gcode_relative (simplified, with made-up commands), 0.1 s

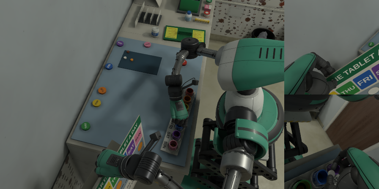R 302 57 86, 0 0 -100, -52 85 0, 6, tips 18 32 107, 18 60 108, 7 45 63, -10 43 56, -22 42 51. L 494 461 365, 14 -3 -99, -97 20 -14, 0, tips 14 -39 124, 23 -53 125, 5 -53 124, -10 -43 56, -22 -42 51. Base. Camera 335 755 1172, 13 -59 -79, -97 -25 2

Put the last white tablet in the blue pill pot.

T1 G91 G1 X-0.1 Y-0.1 Z-7.2 A0.0 B0.0 C0.0 S0.0
